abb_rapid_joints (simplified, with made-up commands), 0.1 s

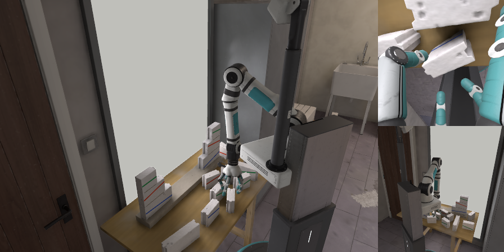R joints -35 49 138 100 14 60, 241 199 136, -20 15 -97, -59 -81 0, 79, tips 0 -47 147, 113 -37 129, 28 38 147, -28 38 147, -113 -37 129. Torso joints 836. Base. Camera -742 904 1141, 81 -37 -45, -43 -90 -3
MoveAbsJ [-34.9,48.9,138.2,100.1,13.8,60.3], v10, fine, tool0;
g_MoveTo 78.7;
Set_thumb [0.0,-47.5,146.8];
Set_index [113.1,-36.6,129.0];
Set_middle [27.9,38.2,146.6];
Set_ring [-28.0,38.1,146.8];
Set_little [-113.1,-36.6,129.0];
Set_torso [836.1];
Set_base [0.0,0.0,0.0];

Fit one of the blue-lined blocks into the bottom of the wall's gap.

MoveAbsJ [-34.6,50.3,139.3,117.4,15.7,50.5], v800, fine, tool0;
Set_thumb [0.0,-47.6,146.8];
Set_index [113.2,-36.5,129.3];
Set_middle [28.1,38.3,146.6];
Set_ring [-28.2,38.2,146.8];
Set_little [-113.2,-36.5,129.3];
Set_base [-0.2,0.1,0.0];
